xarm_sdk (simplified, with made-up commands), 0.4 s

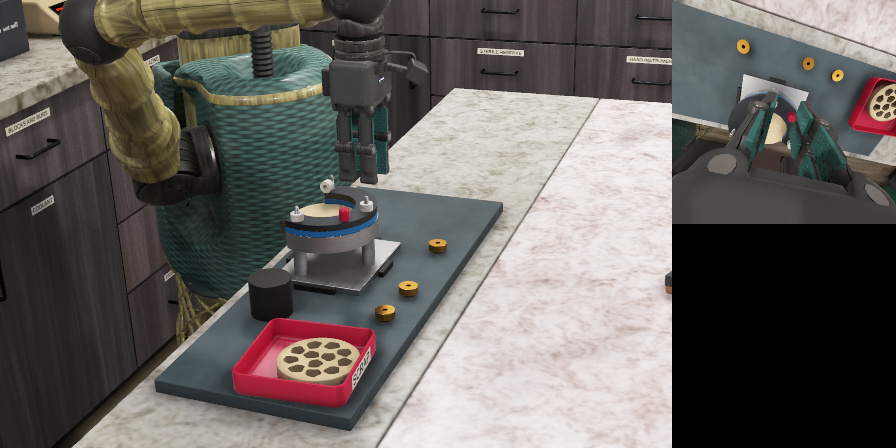R 803 -74 1202, 0 0 -100, 72 -70 0, 28. Camera 2058 -536 1700, -87 29 -40, 34 94 -5
arm.set_servo_cartesian([802.6, -73.8, 1202.4, 179.8, 0.0, 45.8])
arm.set_gripper_position(212)

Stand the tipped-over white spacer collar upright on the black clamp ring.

arm.set_servo_cartesian([743.5, -95.5, 1202.6, 180.0, 0.0, -2.0])
